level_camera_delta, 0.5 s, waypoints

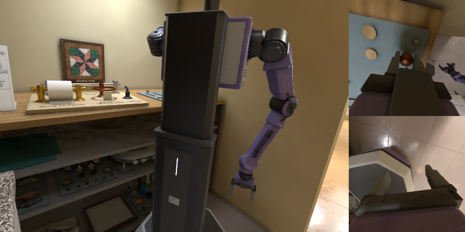R 414 662 841, 0 100 0, 90 0 -43, 94. L 255 173 1390, 14 98 11, 63 0 -77, 37. Base. Camera 1082, 2 27 96, 100 -7 0

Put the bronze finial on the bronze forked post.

R500500500 L411478481500431500463 B500500500
